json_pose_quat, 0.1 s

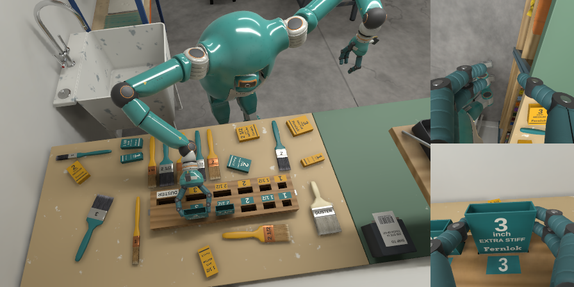R 607 -443 111, 94 -24 -26, -25 -97 -1, 79, tips 0 -49 146, 12 46 146, -12 46 147. L 276 422 177, -1 1 -100, 99 -16 -1, 41, tips 0 29 146, 12 -29 147, -12 -29 147. Base. Camera 842 -411 1010, -46 14 -88, 37 93 -5
{"right": {"position": [0.607, -0.443, 0.111], "rotation": [0.075, 0.786, -0.102, 0.606], "gripper": 0.079, "thumb": [0.000, -0.049, 0.146], "index": [0.012, 0.046, 0.146], "middle": [-0.012, 0.046, 0.147]}, "left": {"position": [0.276, 0.422, 0.177], "rotation": [0.005, -0.761, -0.649, 0.000], "gripper": 0.041, "thumb": [0.000, 0.029, 0.146], "index": [0.012, -0.029, 0.147], "middle": [-0.012, -0.029, 0.147]}, "base": [0.000, 0.000, 0.000]}

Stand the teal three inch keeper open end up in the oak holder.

{"right": {"position": [0.603, -0.440, 0.098], "rotation": [0.080, 0.776, -0.098, 0.618], "gripper": 0.064, "thumb": [0.000, -0.044, 0.146], "index": [0.012, 0.043, 0.147], "middle": [-0.012, 0.042, 0.147]}, "left": {"gripper": 0.042, "index": [0.012, -0.029, 0.146], "middle": [-0.012, -0.029, 0.146]}}
